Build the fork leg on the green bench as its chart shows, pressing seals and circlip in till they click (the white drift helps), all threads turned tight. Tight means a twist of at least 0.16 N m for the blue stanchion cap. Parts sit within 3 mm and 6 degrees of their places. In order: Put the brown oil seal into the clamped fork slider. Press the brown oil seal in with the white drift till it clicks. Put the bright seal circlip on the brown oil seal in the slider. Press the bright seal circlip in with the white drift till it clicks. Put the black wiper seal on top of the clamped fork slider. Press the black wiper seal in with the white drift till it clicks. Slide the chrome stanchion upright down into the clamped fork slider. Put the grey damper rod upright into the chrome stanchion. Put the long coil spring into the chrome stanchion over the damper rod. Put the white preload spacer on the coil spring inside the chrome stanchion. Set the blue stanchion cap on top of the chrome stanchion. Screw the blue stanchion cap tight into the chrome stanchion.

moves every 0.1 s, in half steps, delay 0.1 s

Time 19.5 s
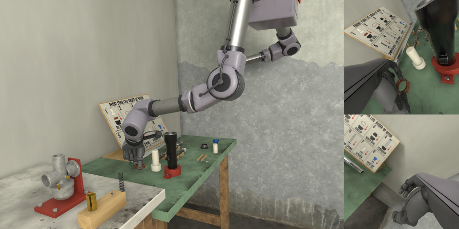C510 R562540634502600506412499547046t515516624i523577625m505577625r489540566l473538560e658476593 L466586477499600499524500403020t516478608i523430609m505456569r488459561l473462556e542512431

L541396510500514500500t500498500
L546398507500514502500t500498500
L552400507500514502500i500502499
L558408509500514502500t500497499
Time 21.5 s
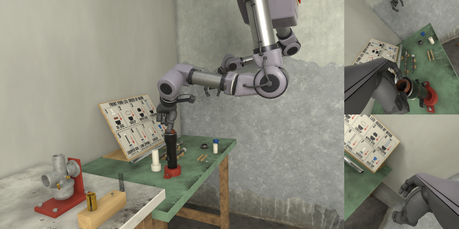C510 R562540634502600506412499547046t515516624i523577625m505577625r489540566l473538560e658476593 L495560487485599498503499400017t515476608i523432609m505456568r488459561l473461555e575512439

L502504500501500484500
L498504500499500476500
L496502500499500482500
L498500500500500492500
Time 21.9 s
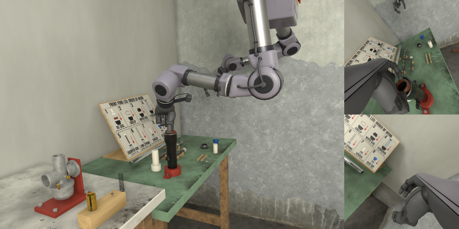C510 R562540634502600506412499547046t515516624i523577625m505577625r489540566l473538560e658476593 L495561487498600498503498400017t515476608i523432609m505456568r488459561l473461555e569513437

L502502500
hold
L500500500i500501500
Lt500499500
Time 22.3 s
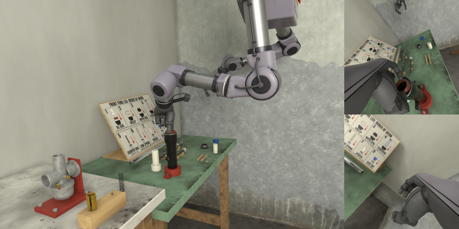C510 R562540634502600506412499547046t515516624i523577625m505577625r489540566l473538560e658476593 L495561487499600498503498400017t515476608i523432609m505456568r488459561l473461555e569513437

Lt500501500i500499500
hold
Lt500501500i500499500
Lt500502500i500499500
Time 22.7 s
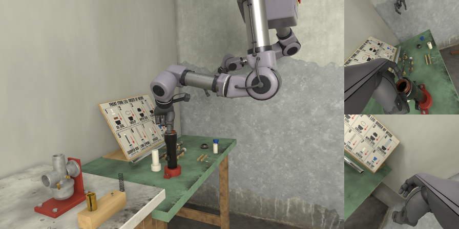C510 R562540634502600506412499547046t515516624i523577625m505577625r489540566l473538560e658476593 L495561487499600498503498400019t515477609i523431609m505456568r488459561l473461555e569513437

Lt500504500i500497500
Lt501508500i501492500m500500502r500500502l500500501
Li501490500m500500504r500501503l500501503
Lt501504500i501491500m500500504r500501504
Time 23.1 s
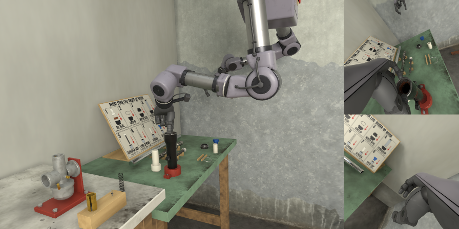C510 R562540634502600506412499547046t515516624i523577625m505577625r489540566l473538560e658476593 L495561487499600498503498400029t515484609i524424609m505456570r489459563l473462556e569513437

Li501493500m500500503l500501503
Lt500499500i500500501m500500502r500500502
R498502498 L500498500i500503501
R485510489500494500500 L500482500m500500501
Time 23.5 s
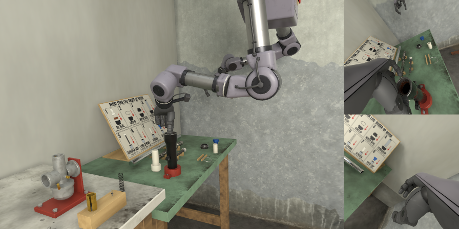C510 R562541634502600506412499547046t515516624i523577625m505577625r489540566l473538560e658477593 L495561487499600498503498400032t516485609i524420610m505457573r489460566l473463559e569513437

R469518476498486500500 L500464500i500502500
R450528463496480500500 L498454500496498500500
R440534457498474500500 L500456504494498500500
R431538450498470502500 L500472504
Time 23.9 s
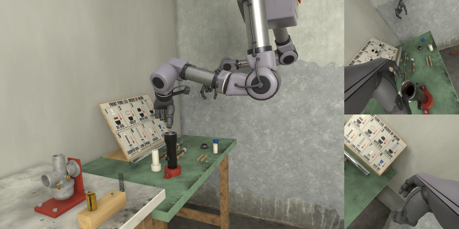C510 R553546627501600504406500534046t515516624i523577625m505577625r489540566l473538560e648493582 L495553488499600496504496400030t516485609i524422610m505457574r489460566l473463559e569513440

R427540446496470502500 L500490502
R425542444496468500500
R427542446496468500500
R427542448496468500500
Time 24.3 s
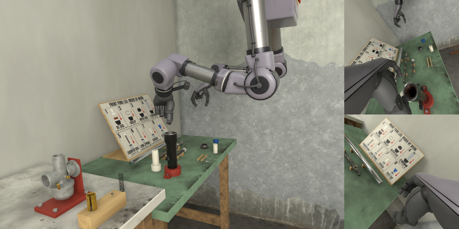C510 R537555615500600501401500512046t515516624i523577625m505577625r489540566l473538560e629507569 L495551488499600496504496400030t516485609i524422610m505457574r489460566l473463559e569513441

R429542448496470500500
R427542446496470502500
R429540448498470502500
R431540448498470500500
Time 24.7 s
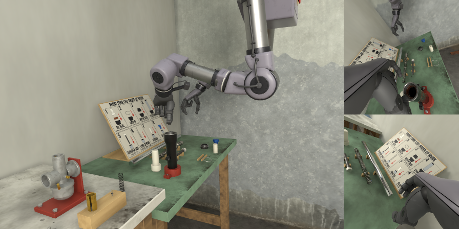C510 R522564604500600499401499489046t515516624i523577625m505577625r489540566l473538560e610512561 L495551488499600496504496400030t516485609i524422610m505457574r489460566l473463559e569513441

R435538452496472500500
R444532459496476502500
R458522470498482502500
R477512483500490500500
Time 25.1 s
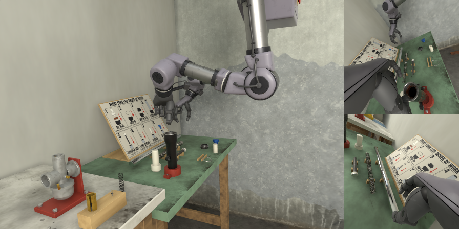C510 R510571595500600496404499472046t515516624i523577625m505577625r489540566l473538560e595511557 L495551488499600496504496400030t516485609i524422610m505457574r489460566l473463559e569513441

hold
hold
R502500500
B499500501
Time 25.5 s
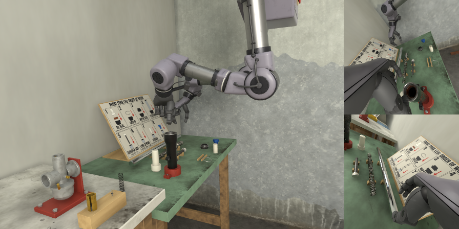C510 R509571594500600497405499470046t515516624i523577625m505577625r489540566l473538560e594511557 L495551488499600496504496400030t516485609i524422610m505457574r489460566l473463559e569513441

R500500500 B498504508
B494510520
B489517535
B485523549
